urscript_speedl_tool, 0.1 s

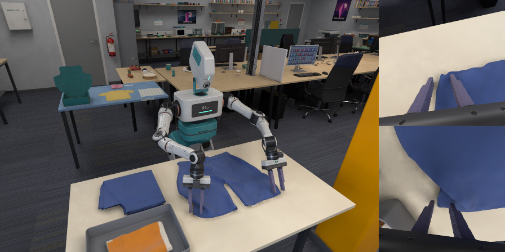R 38 849 766, -2 93 -38, 100 0 -6, 40. L 490 850 912, 17 86 -49, -95 0 -32, 44. Base. Camera 1635, 0 46 89, 100 -1 0

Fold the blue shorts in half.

speedl(in_tool([0.004, 0.001, 0.010, 0.00, 0.00, 0.00]), a=5) # right
rq_move(176) # right
speedl(in_tool([-0.006, 0.000, 0.010, 0.00, 0.00, 0.00]), a=5) # left
rq_move(167) # left
set_base([0.000, 0.000, 0.00])
